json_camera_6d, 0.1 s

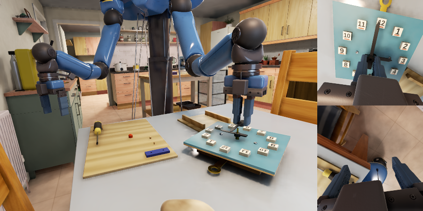R -412 23 676, 4 97 24, -91 -6 42, 94. L 232 40 470, 4 97 23, -72 -13 68, 16. Base. Camera 267, -5 -97 -24
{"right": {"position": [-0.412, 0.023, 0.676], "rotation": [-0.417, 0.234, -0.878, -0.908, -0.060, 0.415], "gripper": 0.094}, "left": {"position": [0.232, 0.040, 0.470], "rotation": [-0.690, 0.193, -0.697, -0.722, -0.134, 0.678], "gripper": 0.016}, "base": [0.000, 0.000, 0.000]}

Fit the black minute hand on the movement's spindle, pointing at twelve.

{"right": {"position": [-0.412, 0.023, 0.676], "rotation": [-0.417, 0.234, -0.878, -0.908, -0.060, 0.415], "gripper": 0.094}, "left": {"position": [0.234, 0.043, 0.484], "rotation": [-0.691, 0.193, -0.697, -0.722, -0.134, 0.679], "gripper": 0.000}, "base": [0.000, 0.000, 0.000]}
